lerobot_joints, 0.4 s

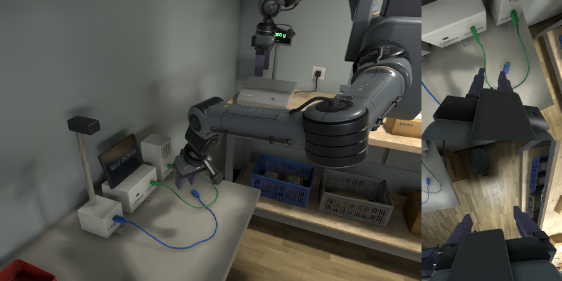R joints 159 3 -134 113 -27 50 -158, 391 -19 348, 0 0 -100, 0 -100 0, 94. L joints 69 78 -81 104 -55 -4 81, 500 404 86, 36 -22 -91, -53 -85 -1, 33. Torso joints 512. Base. Camera 169 1040 603, 33 -82 -46, -93 -38 2
{"right_j1.pos": 158.7, "right_j2.pos": 2.7, "right_j3.pos": -134.4, "right_j4.pos": 112.9, "right_j5.pos": -27.0, "right_j6.pos": 50.4, "right_j7.pos": -158.4, "right_grip.pos": 100, "left_j1.pos": 68.7, "left_j2.pos": 77.5, "left_j3.pos": -81.2, "left_j4.pos": 104.2, "left_j5.pos": -54.6, "left_j6.pos": -4.3, "left_j7.pos": 80.7, "left_grip.pos": 35, "t1.pos": 511.5, "forward.pos": 0.0, "left.pos": 0.0, "turn_left.pos": 0.0}

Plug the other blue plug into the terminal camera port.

{"right_j1.pos": 158.8, "right_j2.pos": 2.7, "right_j3.pos": -134.4, "right_j4.pos": 112.9, "right_j5.pos": -27.0, "right_j6.pos": 50.4, "right_j7.pos": -158.4, "right_grip.pos": 100, "left_j1.pos": 66.4, "left_j2.pos": 77.4, "left_j3.pos": -81.5, "left_j4.pos": 110.8, "left_j5.pos": -53.0, "left_j6.pos": -7.9, "left_j7.pos": 82.9, "left_grip.pos": 35, "t1.pos": 511.5, "forward.pos": 0.0, "left.pos": 0.0, "turn_left.pos": 0.0}
